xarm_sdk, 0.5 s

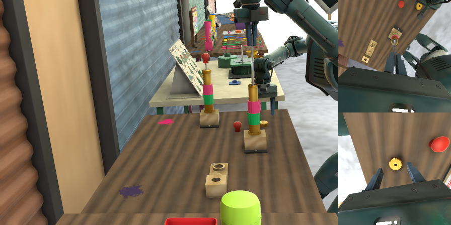R 305 -268 779, 0 1 -100, 97 24 0, 66. L 347 -26 1121, 1 0 -100, -94 -34 -1, 7. Base. Camera 362 1486 1339, 19 -94 -29, -98 -17 -10
right.set_servo_cartesian([305.3, -267.9, 778.5, -180.0, -0.3, 103.6])
right.set_gripper_position(511)
left.set_servo_cartesian([346.7, -26.2, 1120.6, -179.3, -0.1, -70.4])
left.set_gripper_position(52)
base.move(0.0, 0.0, 0.0)

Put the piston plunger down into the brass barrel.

left.set_servo_cartesian([348.5, -25.9, 1026.9, -179.3, -0.1, -70.4])
left.set_gripper_position(3)
base.move(-0.1, 0.0, 0.0)
